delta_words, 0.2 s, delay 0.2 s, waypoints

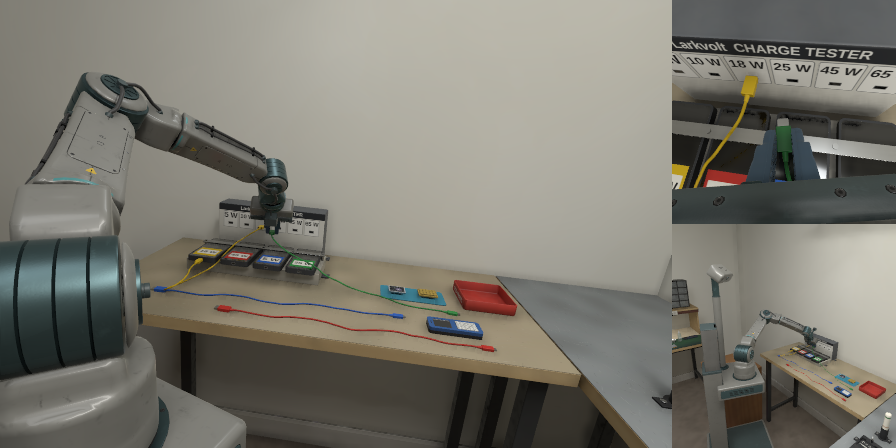R -160 284 983, -7 76 64, 99 1 10, 15. Base. Camera 401, 2 25 97, 100 -9 0

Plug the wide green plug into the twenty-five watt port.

R right 1 down 8 away 35 cw 11 close 14 B500500500
